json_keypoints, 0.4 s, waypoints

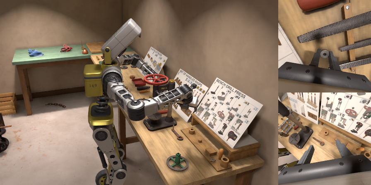R 488 -298 285, 34 51 -79, 84 -54 1, 72. L 439 255 14, 0 0 -100, -95 31 0, 27. Base. Camera 14 -1520 1005, 13 89 -44, 99 -14 1
{"right": {"points": [447.5, -359.3, 380.0, 449.4, -272.6, 285.1, 526.8, -322.7, 285.7]}, "left": {"points": [439.8, 255.0, 134.3, 417.2, 262.0, 14.4, 461.7, 247.6, 14.3]}, "base": [0.0, 0.0, 0.000]}

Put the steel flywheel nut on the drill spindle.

{"right": {"points": [447.0, -361.2, 379.1, 458.1, -273.8, 292.3, 507.5, -307.4, 285.5]}, "left": {"points": [439.3, 255.1, 143.6, 421.8, 260.6, 23.6, 456.5, 249.3, 23.6]}, "base": [-0.1, 0.0, 0.000]}
